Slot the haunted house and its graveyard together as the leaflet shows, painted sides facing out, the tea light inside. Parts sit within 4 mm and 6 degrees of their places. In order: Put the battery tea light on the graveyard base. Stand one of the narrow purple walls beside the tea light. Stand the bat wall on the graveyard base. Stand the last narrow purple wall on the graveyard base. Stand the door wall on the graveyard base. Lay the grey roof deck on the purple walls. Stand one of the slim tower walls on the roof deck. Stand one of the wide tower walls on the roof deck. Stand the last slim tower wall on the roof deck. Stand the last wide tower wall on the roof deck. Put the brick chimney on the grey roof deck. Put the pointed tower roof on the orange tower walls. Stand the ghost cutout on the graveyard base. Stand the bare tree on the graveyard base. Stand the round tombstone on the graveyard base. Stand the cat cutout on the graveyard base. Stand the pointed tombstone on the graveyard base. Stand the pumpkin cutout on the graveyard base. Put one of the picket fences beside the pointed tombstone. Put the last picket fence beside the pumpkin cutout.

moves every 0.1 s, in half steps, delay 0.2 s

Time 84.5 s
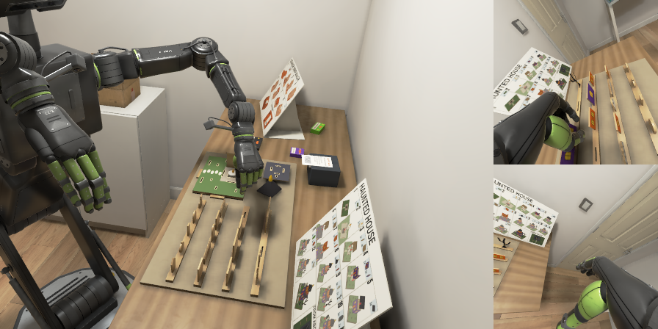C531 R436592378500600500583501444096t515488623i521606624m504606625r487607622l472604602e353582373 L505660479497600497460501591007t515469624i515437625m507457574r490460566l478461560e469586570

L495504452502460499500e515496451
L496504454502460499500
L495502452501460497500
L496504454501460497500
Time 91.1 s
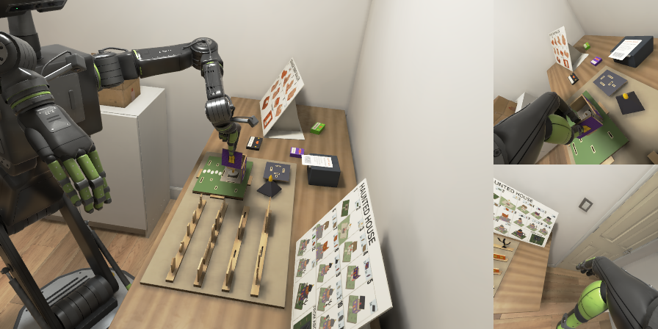C531 R436592378500600501583501444096t515488623i521606624m504606625r487607622l472604602e353582373 L497655534501600504482505402000t516460625i516445626m507457568r490458561l479460555e467587574

L496550525500486500500
L497562507
L497560499
L497550499
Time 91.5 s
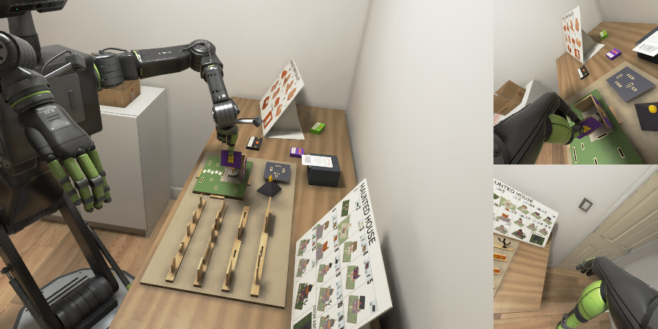C531 R436592378500600500583501444096t515488623i521606624m504606625r487607622l472604602e353582373 L497666539501600505492505400000t516460625i516445626m507457568r490458561l479460555e467591576

L497536499500500500500
L498522501
hold
hold
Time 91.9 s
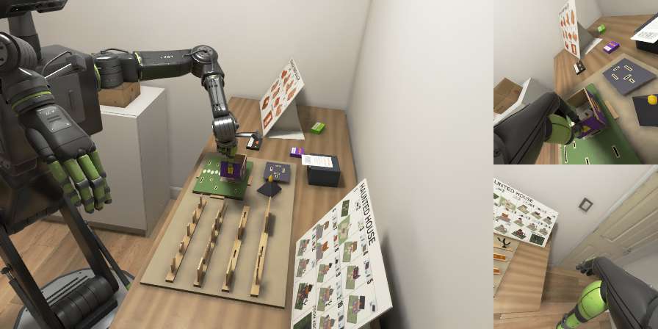C531 R436592378500600500583501444096t515488623i521606624m504606625r487607622l472604602e353582373 L497673539501600505492505400000t516460625i516445626m507457568r490458561l479460555e468594574

hold
L497498499
hold
L496498498
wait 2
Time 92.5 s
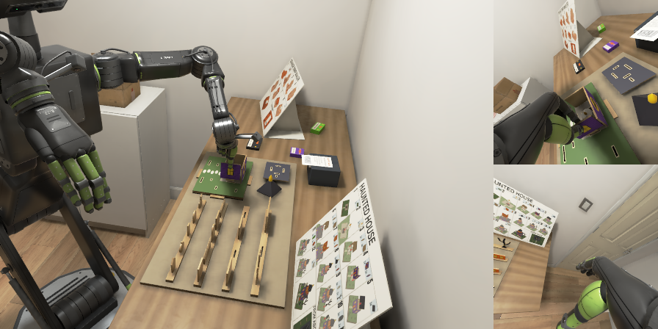C531 R436592378500600500583501444096t515488623i521606624m504606625r487607622l472604602e353582373 L497673539501600505492505400000t516460625i516445626m507457568r490458561l479460555e468594574

hold
L501500497503506498500e506496487
L502500496506510499500e508494482
L502502496
L500502500500502500500
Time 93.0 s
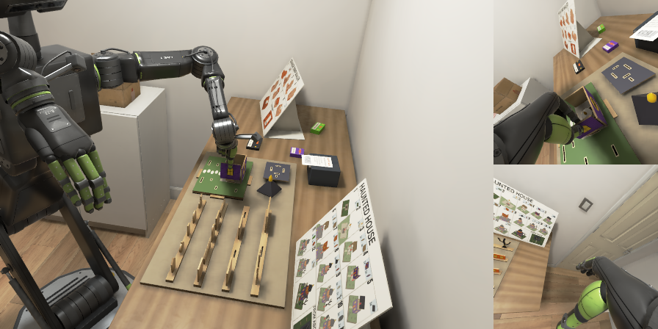C531 R436591378500600500583501444096t515488623i521606624m504606625r487607622l472604602e353582373 L497674538501600506489506401000t516460625i516445626m507457568r490458561l479460555e469593572

L498502501
L497502502
L497504499
L497506499
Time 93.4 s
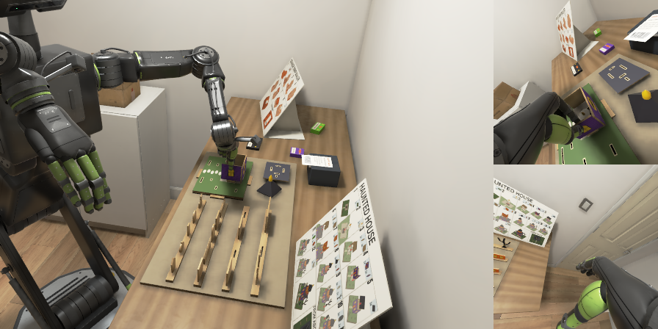C531 R436592378500600500583501444096t515488623i521606624m504606625r487607622l472604602e353582373 L497675538501600507487507401000t516460625i516445626m507457568r490458561l479460555e469594572

hold
hold
hold
L498502501
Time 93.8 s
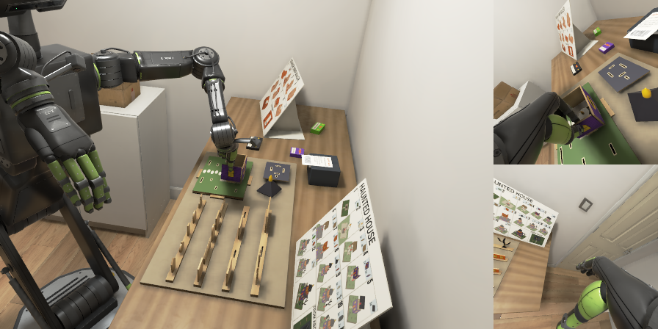C531 R436592378500600500583501444096t515488623i521606624m504606625r487607622l472604602e353582373 L497676538501600507487507401000t516460625i516445626m507457568r490458561l479460555e469594571

L498504501
L498506501
L498504501t499495499i501506498
hold
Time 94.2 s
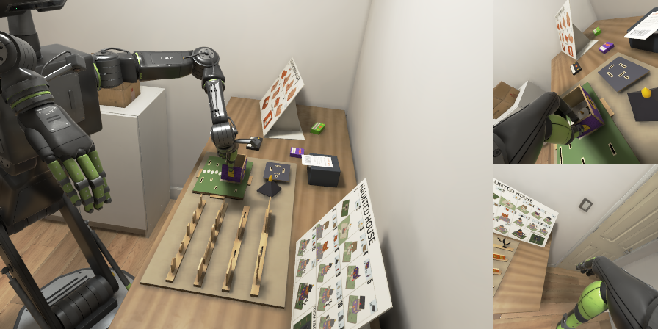C531 R436592378500600500583501444096t515488623i521606624m504606625r487607622l472604602e353582373 L497676538501600507487507401000t516460625i516445626m507457568r490458561l479460555e469595571

L496500500
hold
hold
hold
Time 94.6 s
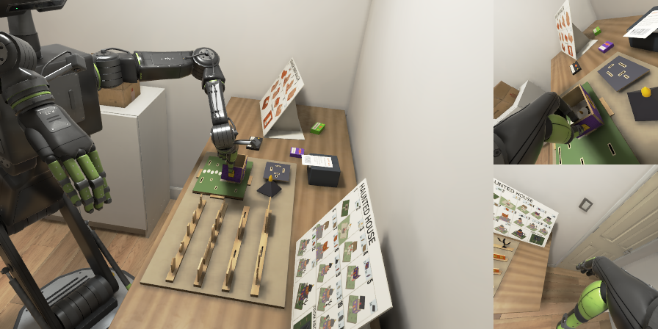C531 R436592378500600500583501444096t515488623i521606624m504606625r487607622l472604602e353582373 L497677538501600507487507401000t515460625i516445626m507457568r490458561l479460555e469595571

L498492501
L498486501
hold
L498494501
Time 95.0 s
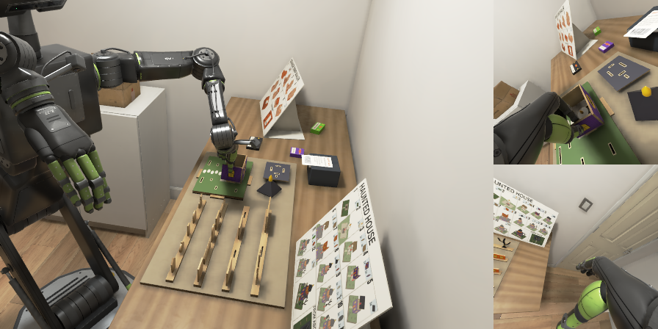C531 R436592378500600500583501444096t515488623i521606624m504606625r487607622l472604602e353582373 L497676538501600507487507401000t515460625i516445626m507457568r490458561l479460555e469595572

hold
hold
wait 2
L496498500498496492500
L494498501494490485500t501494498i500505498
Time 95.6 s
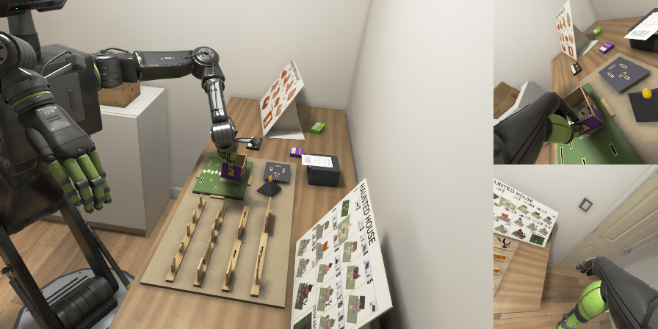C531 R436592378500600500583501444096t515488623i521606624m504606625r487607622l472604602e353582373 L497675538501600507487507401000t515460625i516445626m507457568r490458561l479460555e469594572

L494498501496492489500
L498500501
hold
L497502499
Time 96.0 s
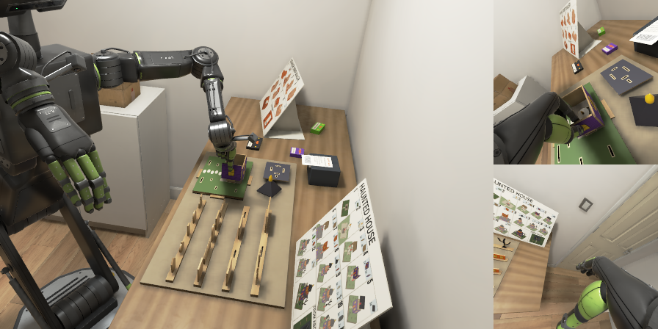C531 R436591378500600500583501444096t515488623i521606624m504606625r487607622l472604602e353582373 L497676538508600504492505400000t515460625i516445626m507457568r490458561l479460555e468595573

L497504499
L498506501
hold
hold
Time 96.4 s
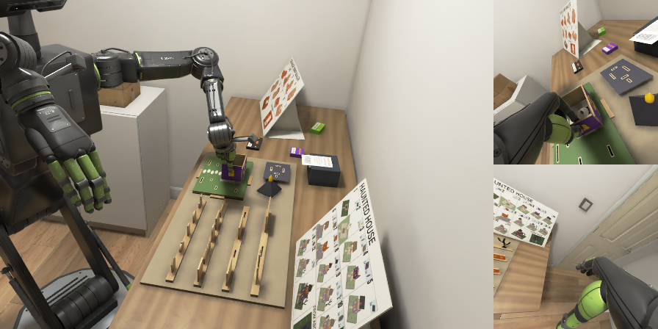C531 R436592378500600500583501444096t515488623i521606624m504606625r487607622l472604602e353582373 L497677538508600504492505400000t515460625i516445626m507457568r490458561l479460555e468595573

hold
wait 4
L498500501
L498502501
L497504499
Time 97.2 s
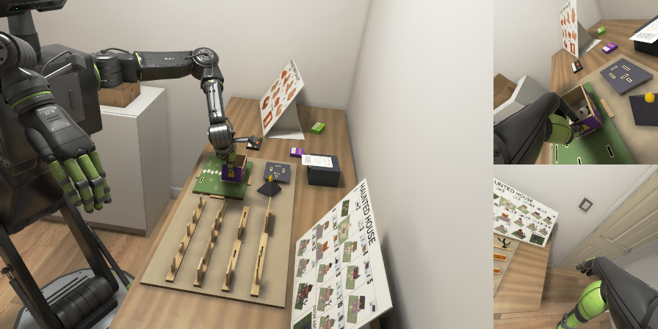C531 R436592378500600500583501444096t515488623i521606624m504606625r487607622l472604602e353582373 L497677538508600504492505400000t515460625i516445626m507457568r490458561l479460555e468595573

L497502499
hold
hold
Lt501497499i500502499
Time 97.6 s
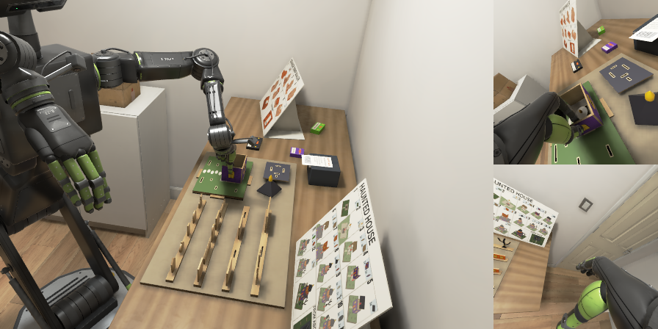C531 R436592378500600500583501444096t515488623i521606624m504606625r487607622l472604602e353582373 L497678538508600504492505400000t515460625i516445626m507457568r490458561l479460555e468596572

L498498501t501500500i500501500
Lt500502500i500498500
Lt500504500i500496500
Lt500510499i499491499m500500502r500500501l500500501
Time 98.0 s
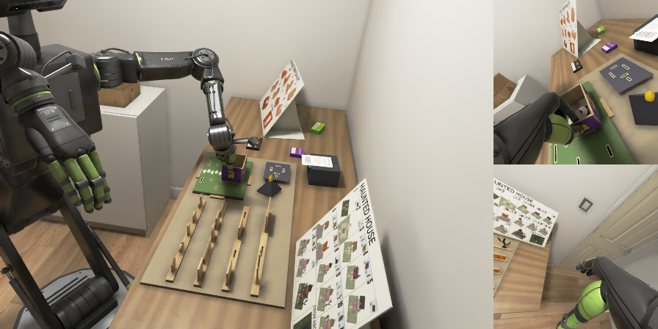C531 R436592378500600500583501444096t515488623i521606624m504606625r487607622l472604602e353582373 L497678538508600504492505400000t515462625i516444626m507457568r490458561l479460555e468596572

Li499492500r500500502l500500502
Lt500505500i499496500m500499503
Lm500500502r500500502l500500502
Lt500499500i500501500m500500502r500500502
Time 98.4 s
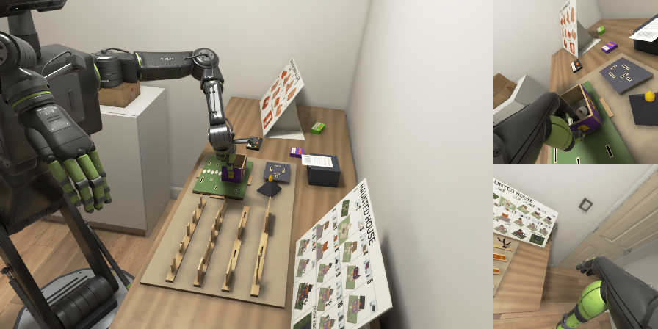C531 R436592378500600500583501444096t515488623i521606624m504606625r487607622l472604602e353582373 L497678538508600504492505400008t515470624i515436625m507456570r490458563l478460557e468596572

Lm499500502l500500501
Lm499500502l501500501
Lm500500502r500501501
hold
L497488499m500500501r500501501l500501501
L497472499
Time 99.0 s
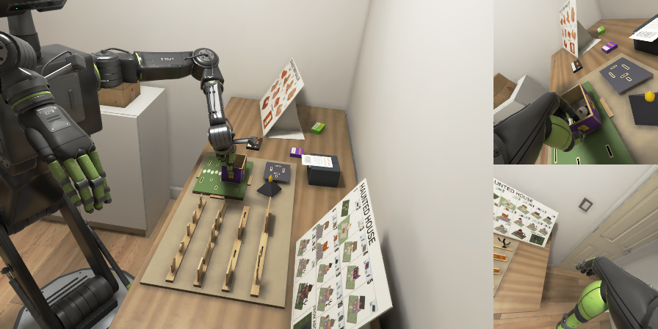C531 R436592378500600500583501444096t515488623i521606624m504606625r487607622l472604602e353582373 L497678538508600505492505400007t515469624i515437625m507457574r490459565l479460559e468596572

L498458501500504500500
L499452498500514500500r500500501
L503448493498524501500e492476514
L508444486498532501500
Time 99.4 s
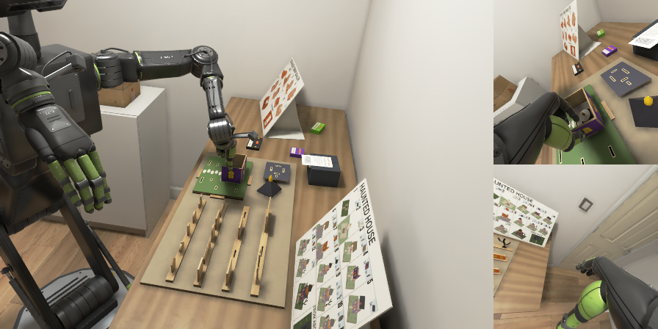C531 R436592378500600501583501444096t515488623i521606624m504606625r487607622l472604602e353582373 L497671538508600504488505401007t515469624i515437625m506457574r490460566l479461560e467593575

L513446476499536503500
L519454465501536502500
L523460456500536500500
L525470452498536501500
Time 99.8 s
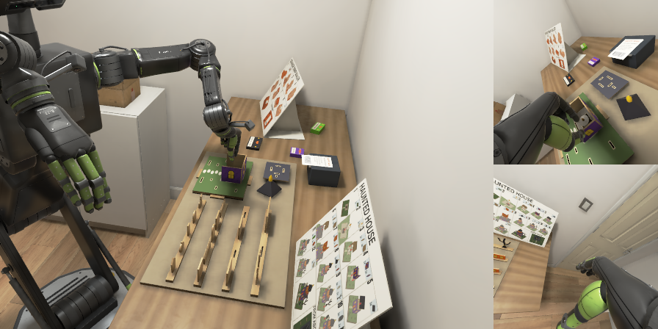C531 R436592378500600500583501444096t515488623i521606624m504606625r487607622l472604602e352582373 L500660533507600501463504407007t515469624i515437625m506457574r490460566l479461560e466589577

L527476451499536503500
L530482449501538502500
L529486448500538500500e510486471
L531490447498536501500e510488471
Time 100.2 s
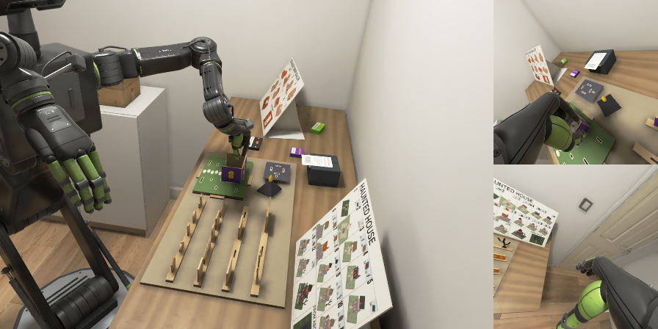C531 R436592378500600500583501444096t515488623i521606624m504606625r487607622l472604602e352582373 L507655522505600500439503421007t515469624i515437625m506457574r490460566l479461560e468586573

L529494448499536503500e510492471
L529496448500536500500
L529500448500536500500
L531502447500536500500
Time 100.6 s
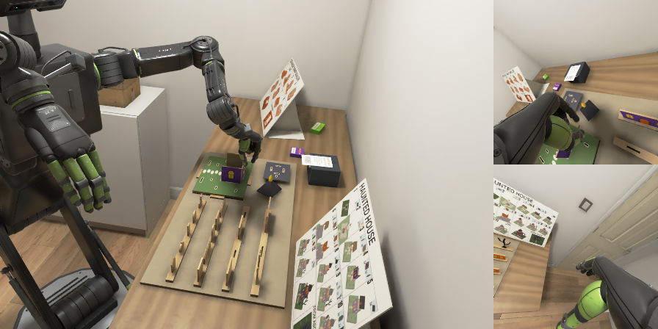C531 R436591378500600500583501444096t515488623i521606624m504606625r487607622l472604602e353582373 L514654511504600499420502441007t515469624i515437625m506457574r490460566l479461560e470584567

L529504448500536500500
L529508448501538502500
L529514450501536502500e508502470
L527520451500536500500
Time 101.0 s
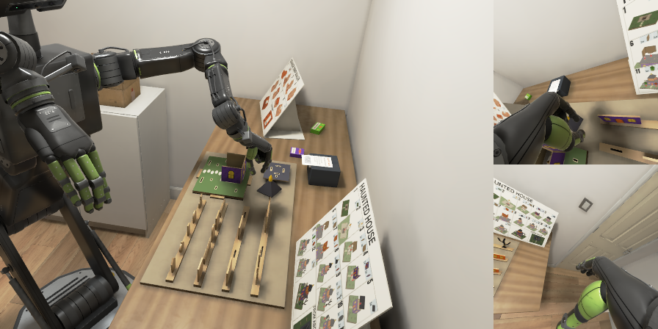C531 R436592378500600500583501444096t515488623i521606624m504606625r487607622l472604602e352582373 L521656497502600499405501469007t515469624i515437625m506457574r490460566l479461560e472585561

L525526455500536500500
L523536461500536500500
L518546468500536500500
L511552479500536500500
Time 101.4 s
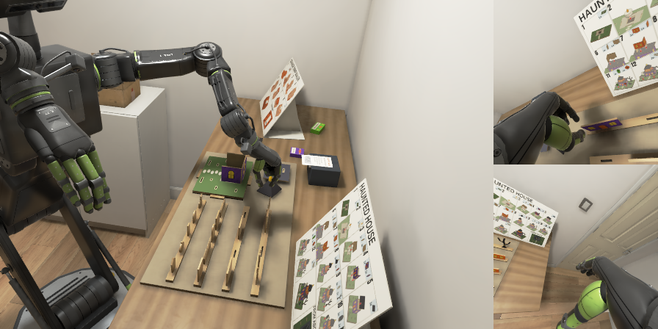C531 R436592378500600501583501444096t515488623i521606624m504606625r487607622l472604602e353582373 L527663488501600500400501495007t515469624i515437625m506457574r490460566l479461560e474588555

L505552488500530500500
L501546497500520500500e502518492
L497538499500512500500
L498528501
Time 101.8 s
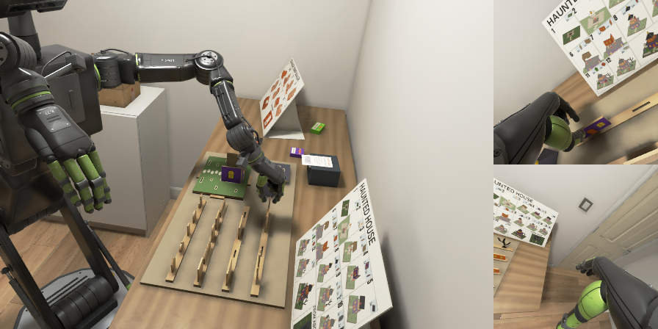C531 R436592378500600500583501444096t515488623i521606624m504606625r487607622l472604602e353582373 L528673485500600501401500514007t515469624i515437625m506457574r490460566l479461560e474593553

L497520502
hold
L498498501
hold
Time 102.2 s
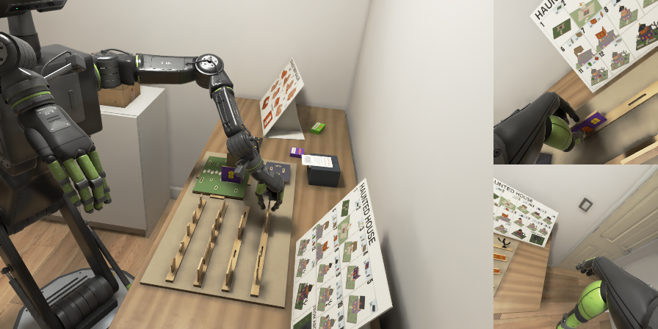C531 R436592378500600501583501444096t515488623i521606624m504606625r487607622l472604602e353582373 L528678485500600501401500516007t515469624i515437625m506457574r490460566l479461560e474595552

hold
Lt500495500i500505500
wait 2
Lt500496500i501505500
Lt500496500i501505500
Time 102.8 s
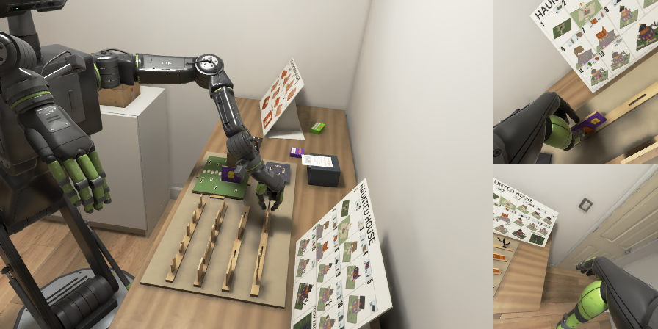C531 R436592378500600501583501444096t515488623i521606624m504606625r487607622l472604602e353582373 L528677485500600500401500516001t515465624i516441626m506457574r490460566l479461560e474595552

Lt500496500i501505500
Lt500496500i501505500
Lt500498499i500503499
Lt500496498i500505498m500500498r500500497l500499498
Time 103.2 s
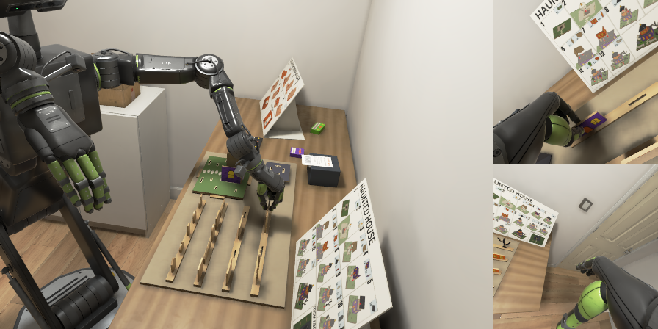C531 R436592378500600501583501444096t515488623i521606624m504606625r487607622l472604602e353582373 L528677485500600500401500516000t515462625i516445626m506457574r490460566l479461560e474595552

Lt500495498i500506497m500500497l501500497
Lt501492498i501505498m500500497r500500497
Lm500500497r500500497l500500498
L498488501
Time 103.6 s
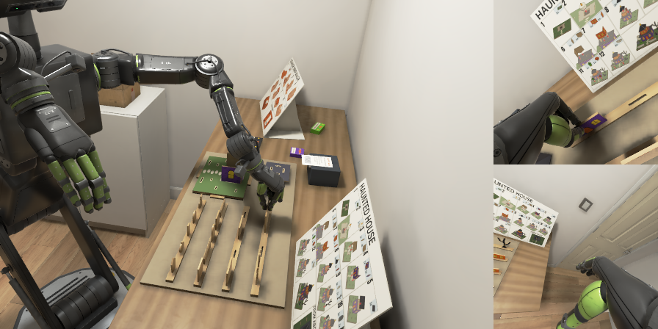C531 R436592378500600501583501444096t515488623i521606624m504606625r487607622l472604602e353582373 L528677485500600500401500516000t515463625i517449625m506456572r490460564l479461557e474595552

L498472501
L498452504t500491498m500500498r500499499l500499499
L492432510
L483422526499498498500e490464538
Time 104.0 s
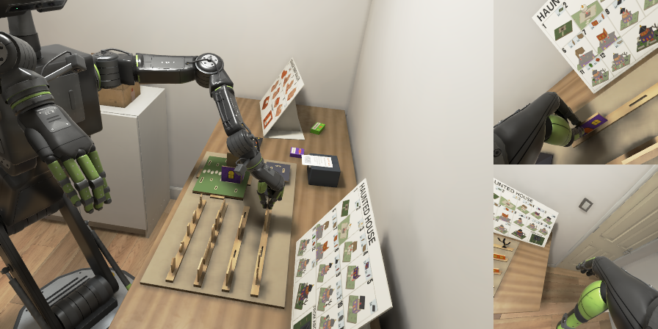C531 R436592378500600501583501444096t515488623i521606624m504606625r487607622l472604602e353582373 L529674485500600500401500516000t515463625i517449625m506456570r490460561l478461556e474593554

L469426549e482464560
L458438569500498500500e473474579
L450456581500496500500t502490497i500502499e464488589
L447470587
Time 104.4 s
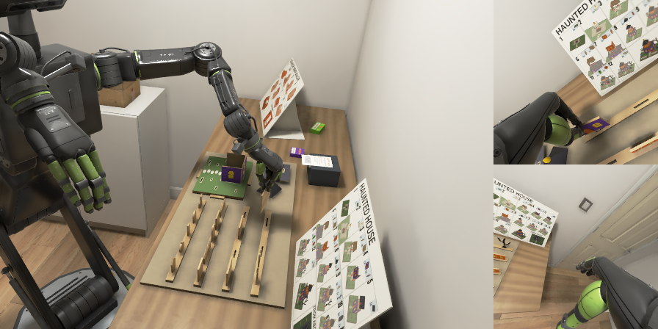C531 R436592378500600501583501444096t515488623i521606624m504606625r487607622l472604602e352582373 L524658493501600500401501515000t514464625i517449625m506456568r490459561l478460555e470586567

L445482588502498499500
L445490591502498499500
L445494591499498498500
L445498591499498498500
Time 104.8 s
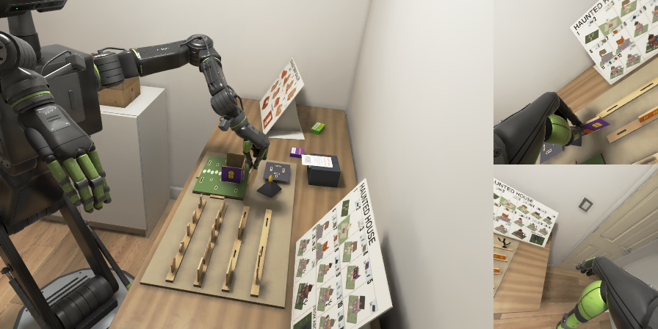C531 R436591378500600501583501444096t515488623i521606624m504606625r487607622l472604602e353582373 L513653511503600500401503512000t514463625i517449625m506456568r490459561l478460555e459588588

L445500591502496499500
L444500589
L445502588500498500500
L445508588499498498500e387552556
